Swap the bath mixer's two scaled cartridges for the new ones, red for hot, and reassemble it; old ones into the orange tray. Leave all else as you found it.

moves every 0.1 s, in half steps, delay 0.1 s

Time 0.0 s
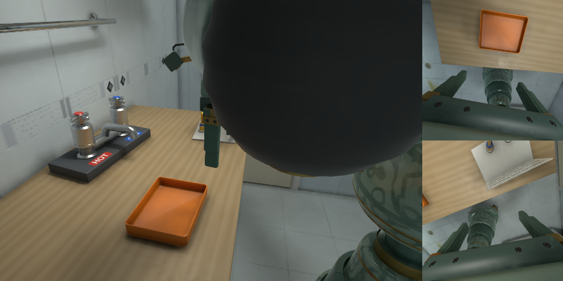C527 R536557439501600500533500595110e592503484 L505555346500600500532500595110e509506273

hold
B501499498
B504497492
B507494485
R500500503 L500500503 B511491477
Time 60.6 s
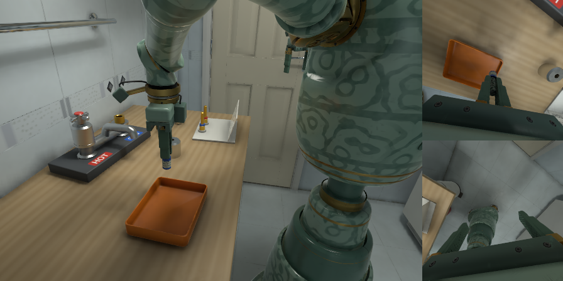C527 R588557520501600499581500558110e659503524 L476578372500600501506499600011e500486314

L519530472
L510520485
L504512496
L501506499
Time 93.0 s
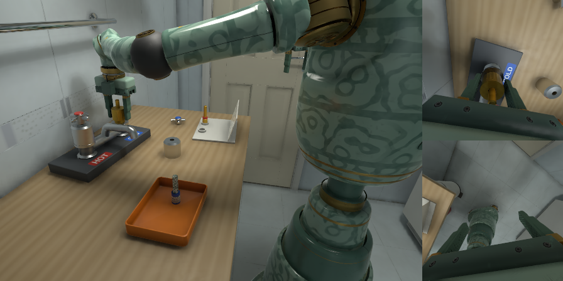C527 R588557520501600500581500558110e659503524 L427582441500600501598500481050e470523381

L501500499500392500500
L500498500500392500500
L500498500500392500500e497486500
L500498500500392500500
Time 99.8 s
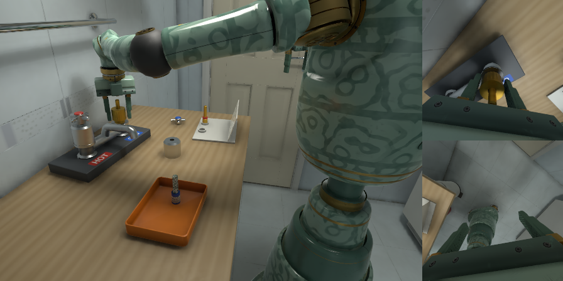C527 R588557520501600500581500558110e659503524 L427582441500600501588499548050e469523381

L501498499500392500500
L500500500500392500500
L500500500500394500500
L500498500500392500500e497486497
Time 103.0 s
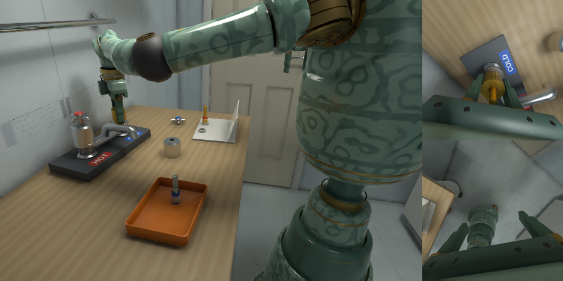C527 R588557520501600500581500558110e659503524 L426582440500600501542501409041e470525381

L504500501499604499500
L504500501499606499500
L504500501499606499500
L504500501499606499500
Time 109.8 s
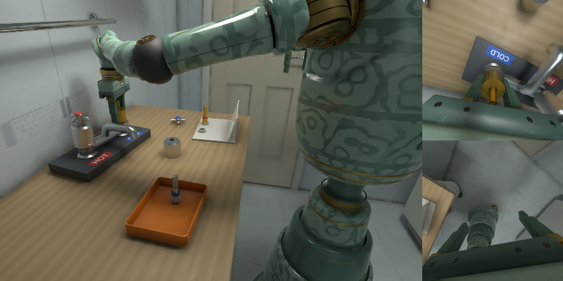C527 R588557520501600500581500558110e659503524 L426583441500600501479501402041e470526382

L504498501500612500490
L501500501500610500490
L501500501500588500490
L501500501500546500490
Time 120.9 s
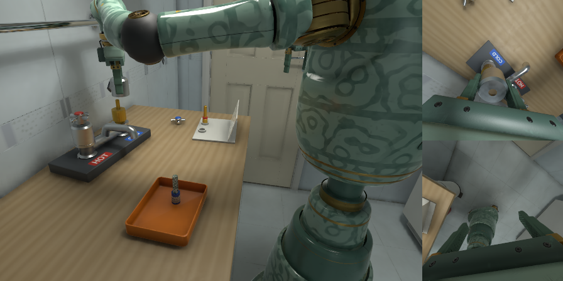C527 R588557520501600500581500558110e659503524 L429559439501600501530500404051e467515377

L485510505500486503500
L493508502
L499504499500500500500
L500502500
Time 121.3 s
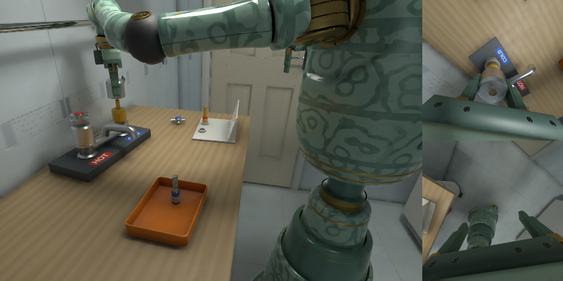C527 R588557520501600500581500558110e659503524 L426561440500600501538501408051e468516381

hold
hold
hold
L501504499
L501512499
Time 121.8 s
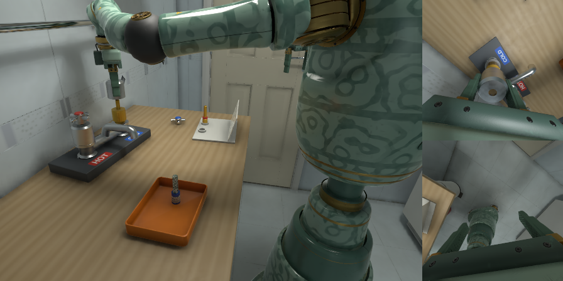C527 R588557520501600500581500558110e659503524 L426562440500600501538500407051e468516381

L499524499
L500536500
L501556499
L501572499
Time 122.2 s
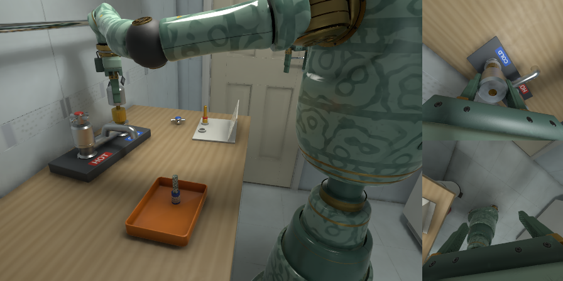C527 R588557520501600500581500558110e659503524 L426570440500600500538500407051e468519381

L501568499
L500552500
L500536500
L501528499
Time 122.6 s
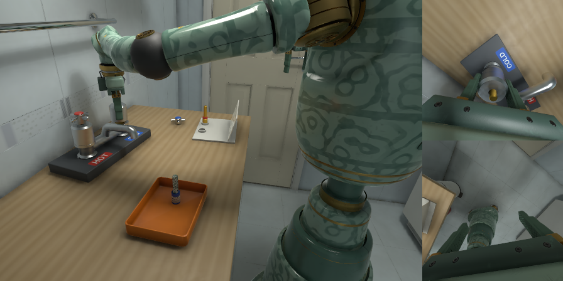C527 R588557520501600500581500558110e659503524 L426582440500600500538500407051e470524382

L500520500
L500524500
hold
hold
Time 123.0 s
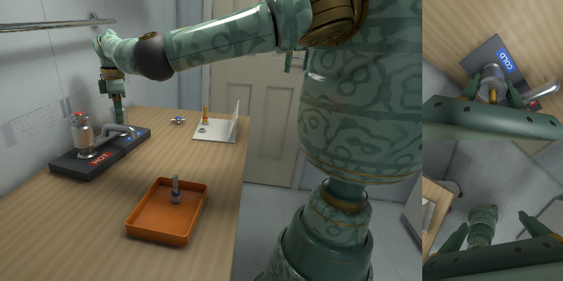C527 R588557520501600500581500558110e659503524 L426582440500600501538501407051e470525382

L500510500
L500498500
L500494500
hold
hold
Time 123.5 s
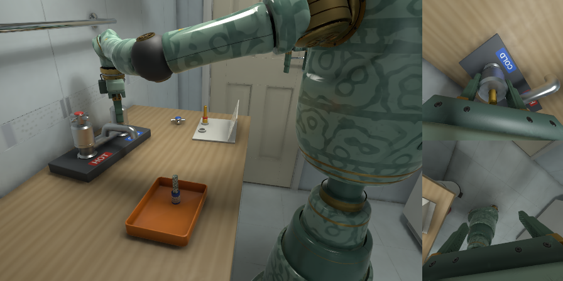C527 R588557520501600500581500558110e659503524 L426582440500600501538501407051e470525381

hold
L500494500499500499521
hold
hold
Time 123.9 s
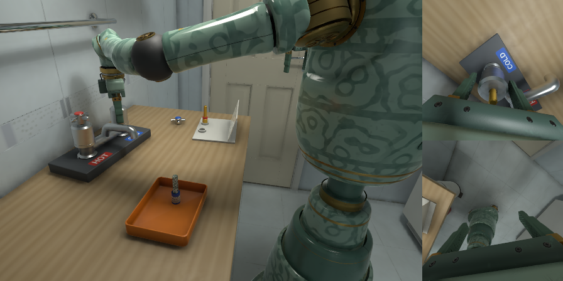C527 R588557520501600500581500558110e660503524 L426582440500600501538500407072e470525382

hold
L501498499
L501490499
L500478500
L500462500
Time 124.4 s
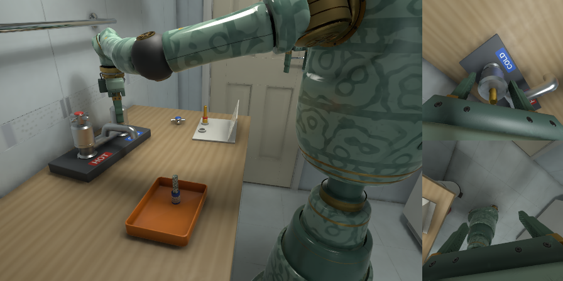C527 R588557520501600500581500558110e659503524 L426580440501600500538500407072e470524382

L501448499
L501436499
L503434503500502500484
L520444520500508500500
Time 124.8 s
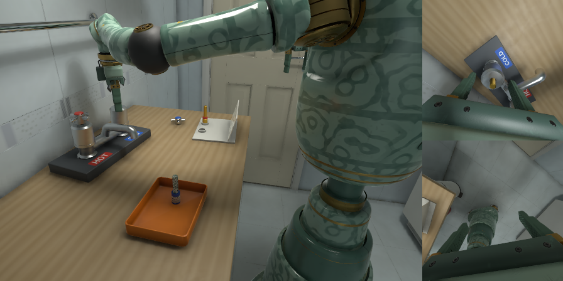C527 R588557520501600500581500558110e659503524 L426569440500600501538500407072e468519381

L539462540500516500500
L554492553500526500500
L560520559500534500500
L562538560500538500500
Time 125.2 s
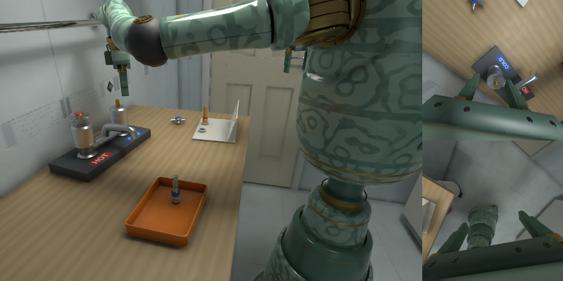C527 R588557520501600500581500558110e659503524 L433562448500600501527501404056e468518384

L559542560500540500500
L558544559501540499500
L559546557501540499500
L556550555500538500500
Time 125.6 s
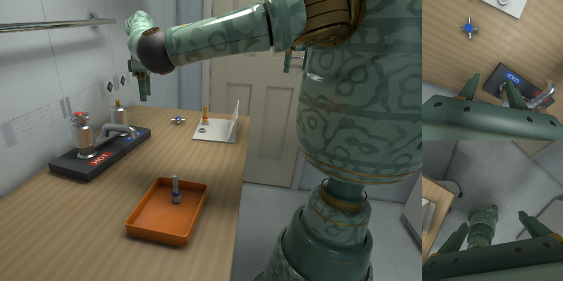C527 R588557520501600500581500558110e659503524 L446571460500600500498500400056e471524392

L556552555500538500500
L556552555500538500500
L554552553500538500500
L550550549500538500500
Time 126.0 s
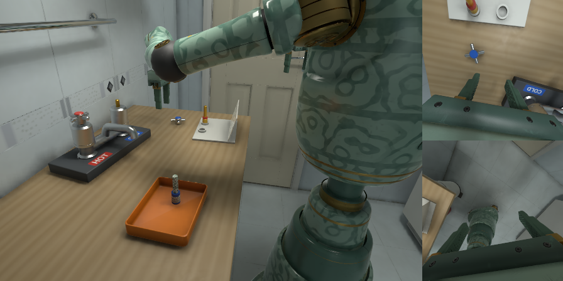C527 R588557520501600500581500558110e659503524 L459583474500600500467500406056e478532404

L544546541503538500500
L532534531503532500500
L520524520500522500500
L513516512500512500500
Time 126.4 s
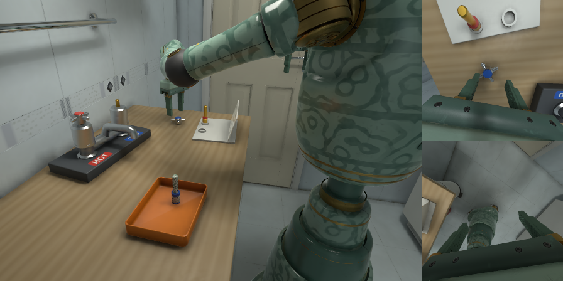C527 R588557520501600500581500558110e659503524 L467592481500600500447500415056e482535410

L507510507
hold
hold
hold
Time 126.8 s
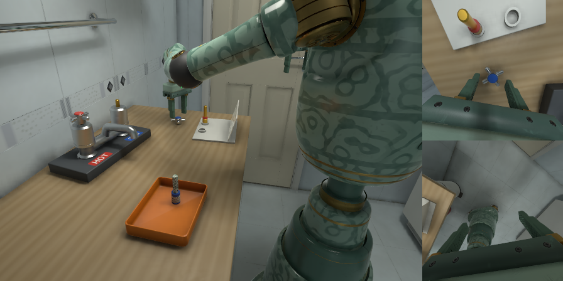C527 R588557520501600500581500558110e659503524 L469594483500600500442500419056e484536412

L500514500
L500530500
L500536500
L500532500
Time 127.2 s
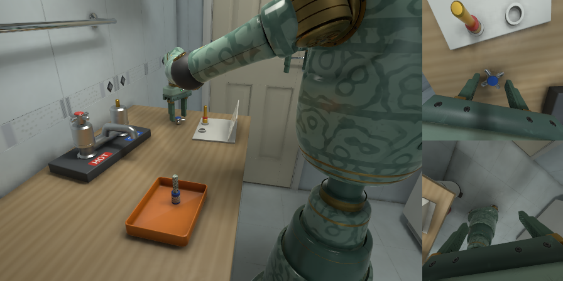C527 R588557520501600500581500558110e659503524 L468599483501600500442500418056e485538413

L500522500
L501510499
hold
L500500500
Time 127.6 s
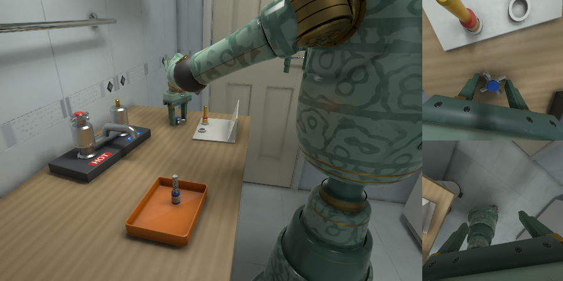C527 R588557520501600500581500558110e659503524 L469603483501600500442500418056e486539413

hold
L500498500500498500460
L501498499500498500460
L501498499500500500460
L500500500500500500490
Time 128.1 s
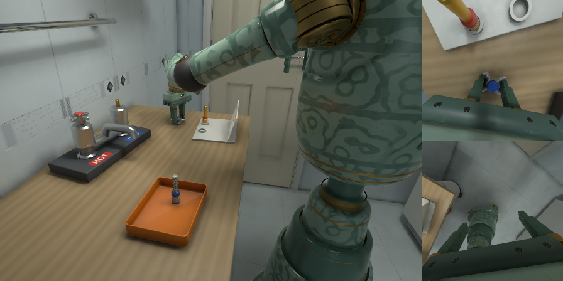C527 R588557520501600499581500558110e659503524 L468603483501600500443500418034e486539413

L500494500500500500490
L500484500500500500490
L497468497501502501500
L494448492500506500500
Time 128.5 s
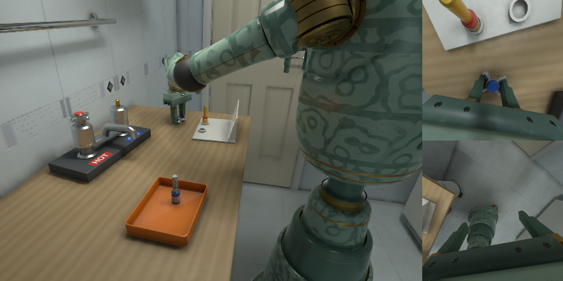C527 R588557520501600499581500558110e659503524 L468601484501600500443500418033e486539413

L485432481500512500500e470468479
L470422468500516500500
L457420454499520499500
L448426447499520499500
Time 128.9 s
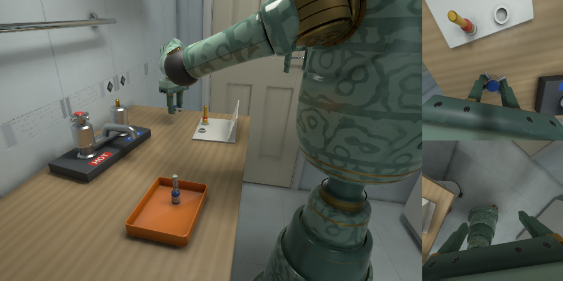C527 R588557520501600499581500558110e659503524 L465588480500600501437500423033e480533408

L442434441499520499500
L441440437500520500500
L438444434500520500500
L436450433499520499500
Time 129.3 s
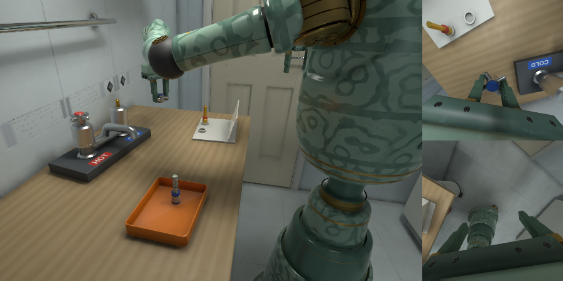C527 R588557520501600499581500558110e660503524 L452573466500600501425500434033e472525395

L435456432499520499500
L432460429500520500500
L435468432500520500500
L441476437500520500500
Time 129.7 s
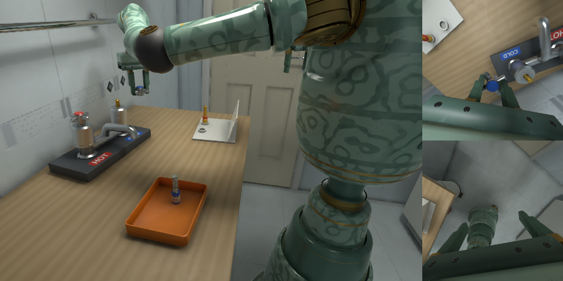C527 R588557520501600499581500558110e660503524 L439565453500600501417501445033e470521388

L451486449500518500500
L463496460499514501500
L476504473499508501500
L486508485
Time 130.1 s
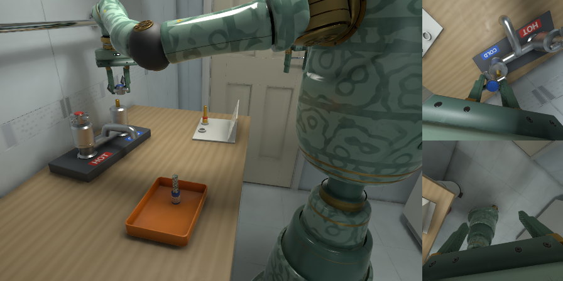C527 R588557520501600499581500558110e660503524 L428562442500600500410501457033e469520382

L495508493
hold
L500500500
hold
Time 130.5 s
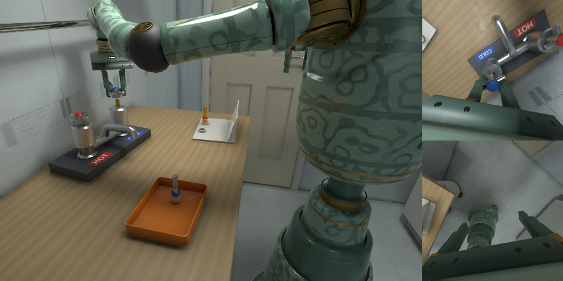C527 R588557520501600500581500558110e659503524 L427563440500600500410500457033e469520382

hold
hold
L503508500
L501518499
L501520499
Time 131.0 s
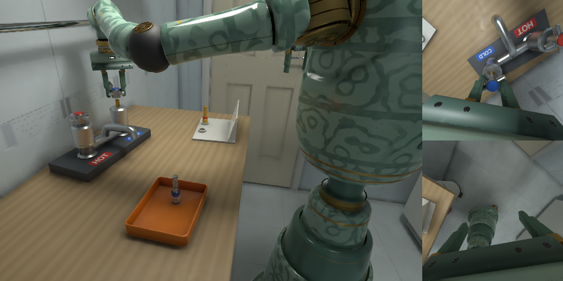C527 R588557520501600500581500558110e659503524 L427564440500600500410500457033e469520382

L500516500
L500510500
hold
L501498499
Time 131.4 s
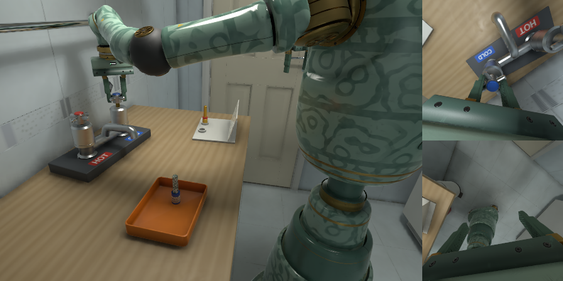C527 R588557520501600500581500558110e659503524 L427568440500600500410500457033e469522382

L501498499
L501500499
L500514500
L500526500
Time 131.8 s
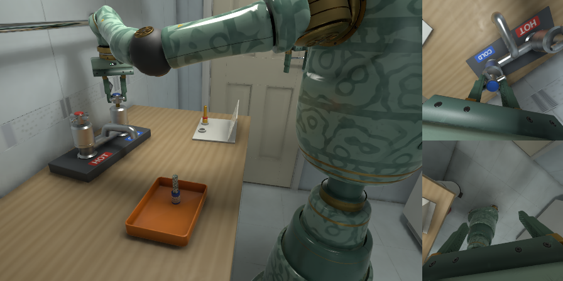C527 R588557520501600500581500558110e659503524 L427568440500600500410500457033e469522382

L501526499
L501524499
L500524500
hold
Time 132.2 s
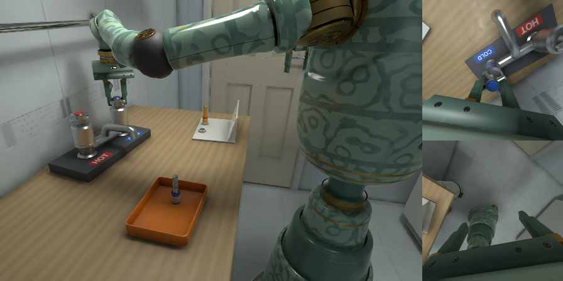C527 R588557520501600500581500558110e659503524 L427570440500600501410500457033e470523382

hold
L501510499
L501498499
L500494500
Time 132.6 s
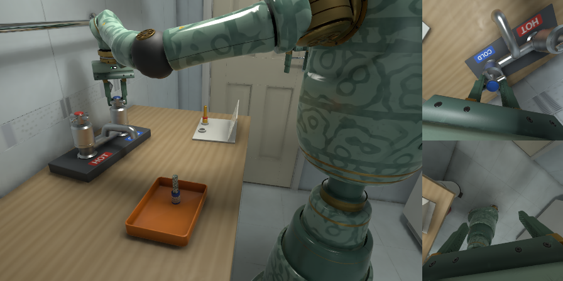C527 R588557520501600499581500558110e659503524 L427570440500600501410500457033e470523382

hold
hold
hold
L500494500500500500523
hold
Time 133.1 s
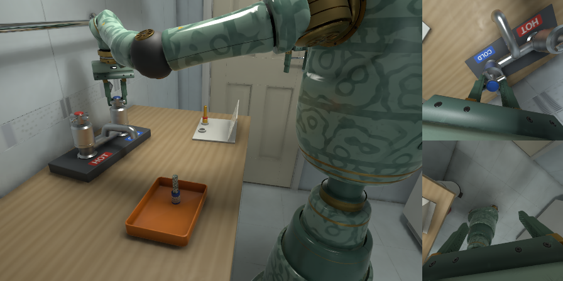C527 R588557520501600500581500558110e659503524 L427570440500600501410500457033e470523382

hold
hold
hold
L501492499
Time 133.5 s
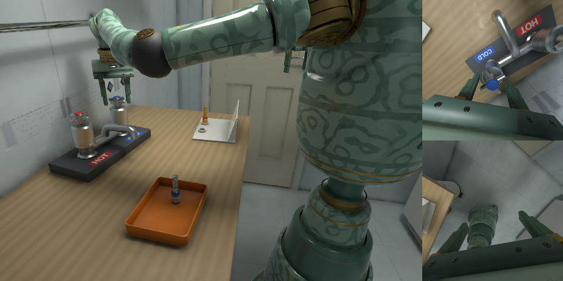C527 R588557520501600500581500558110e660503524 L426569441500600501410500457056e470523382

L501484499
L501470499
L501464499
L500468497500492500500
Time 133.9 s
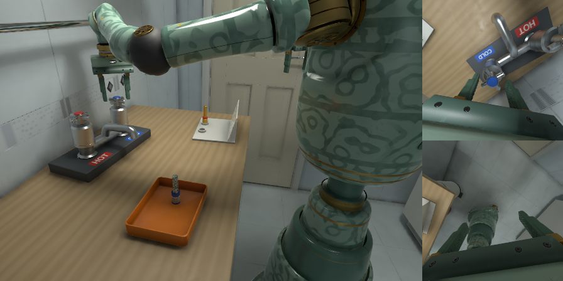C527 R588557520501600500581500558110e659503524 L427565440500600501410500457056e469522382

L498480496500482500500
L498486493500472500500
L496488489500464500500
L496488486500462500500
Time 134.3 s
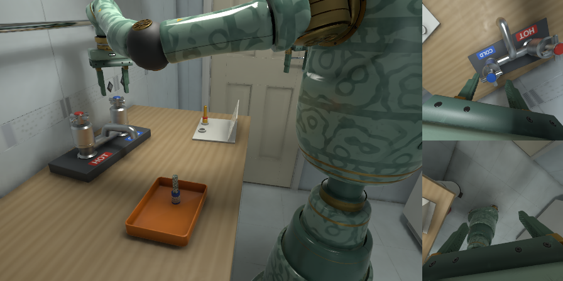C527 R588557520501600499581500558110e659503524 L426561439500600501417500444056e468519381

L496490486500460500500
L495492485500460500500
L495494485500462500500
L496494483500462500500
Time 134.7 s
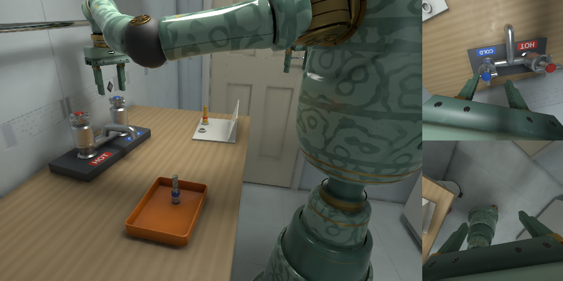C527 R588557520501600499581500558110e659503524 L425559436500600501437501423056e468517379

L496496483500462500500
L495496482500462500500
L493496483500462500500
L495498485500462500500
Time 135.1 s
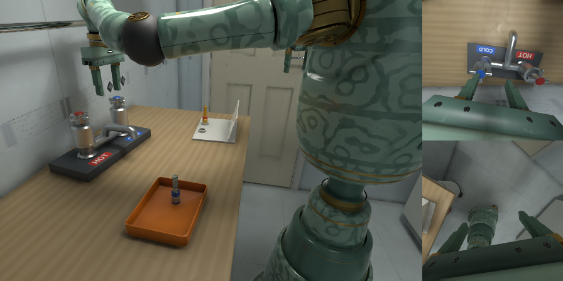C527 R588557520501600500581500558110e659503524 L424558433500600501461501408056e468516376

L496498483500462500500
L495498482500462500500
L495498482500460500500
L495498482500460500500
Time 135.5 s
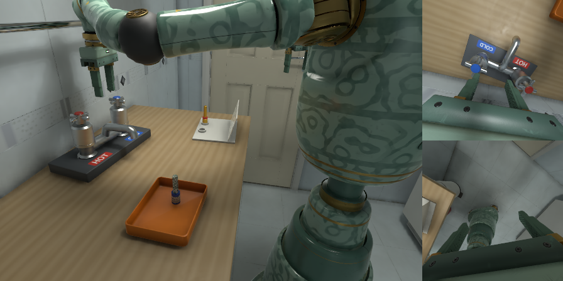C527 R588557520501600500581500558110e659503524 L423558429500600501488501401056e468515373

L495498485500462500500
L495498485500462500500
L496500483500462500500
L495500482500462500500
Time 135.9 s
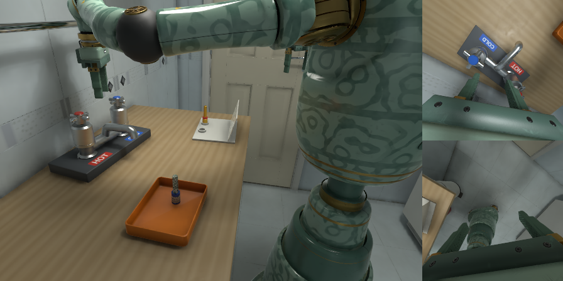C527 R588557520501600499581500558110e659503524 L421558426500600501517501401056e468514371

L495500482500462500500
L495498485500462500500
L496498483500462500500
L495500482500462500500
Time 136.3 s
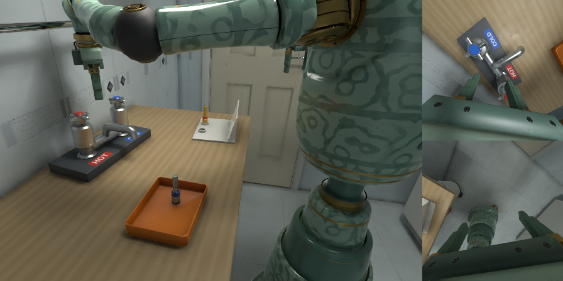C527 R588557520501600499581500558110e659503524 L420558422500600501547501412056e468512367

L495500482500460500500
L493500483500462500500
L495500485500462500500
L496502483500462500500
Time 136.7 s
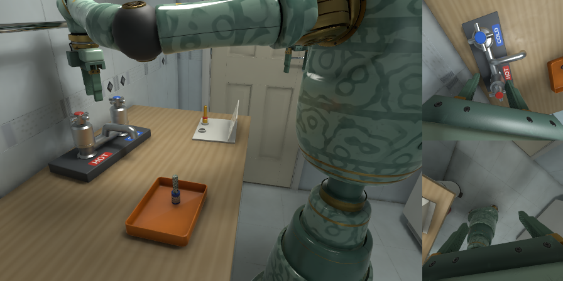C527 R588557520501600500581500558110e659503524 L419558419500600501567501426056e468512366

L496502483500462500500
L495502482500462500500
L495500482500462500500
L496500483500462500500
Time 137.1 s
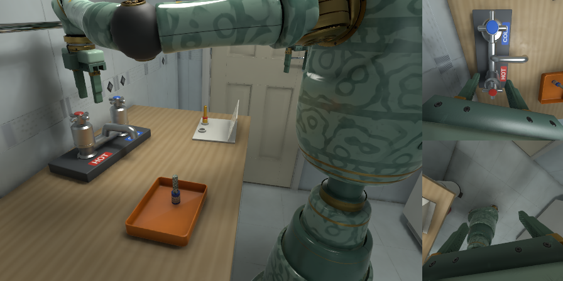C527 R588557520501600500581500558110e659503524 L418559416500600501586500448056e468511363

L495500485500462500500
L495502485500462500500
L495502482500462500500
L495502482500462500500
